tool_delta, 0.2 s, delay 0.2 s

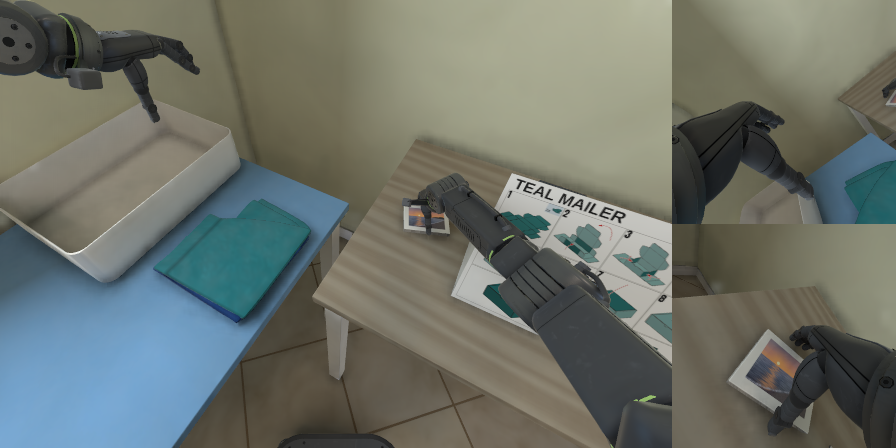R 233 663 540, -1 100 -7, 14 7 99, 81, tips -3 -15 99, 18 102 96, 4 103 98, -10 103 94, -24 100 76. L -250 257 461, 17 94 29, -47 34 -81, 81, tips 13 12 103, 18 -87 105, 3 -91 104, -11 -91 102, -23 -89 85. Base. Head 0 52. Camera 1484, 0 79 61, 100 0 0

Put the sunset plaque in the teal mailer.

R500502515500500500500t501500500i500500500m500500500r500499500l500500500 L500500500t500500500i500496498m500499500r500500500l500500500 B500500500
